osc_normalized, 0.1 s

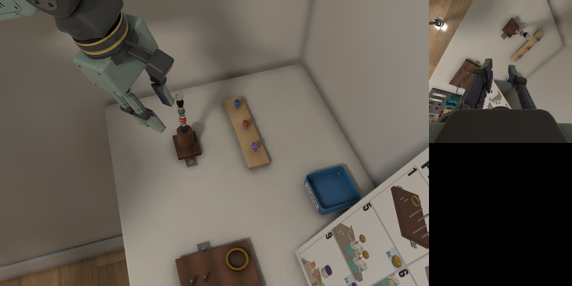R 611 -61 1050, 24 -10 -97, 95 21 22, 32. Camera 401 -405 1495, 40 43 -81, 70 -72 -4

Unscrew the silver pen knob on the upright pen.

[0.111, 0.077, -0.021, 0.052, 0.069, -0.196, 0.47]
